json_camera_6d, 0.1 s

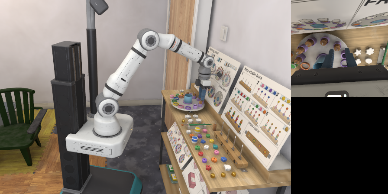R 339 1 1391, -2 91 40, 12 40 -91, 29. Base. Camera 655, 2 -91 -41
{"arm": {"position": [0.339, 0.001, 1.391], "rotation": [0.992, -0.029, 0.123, 0.124, 0.404, -0.906], "gripper": 0.029}, "base": [0.000, 0.000, 0.000]}

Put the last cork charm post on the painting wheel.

{"arm": {"position": [0.345, 0.013, 1.352], "rotation": [0.992, -0.043, 0.116, 0.123, 0.404, -0.906], "gripper": 0.030}, "base": [0.000, 0.000, 0.000]}
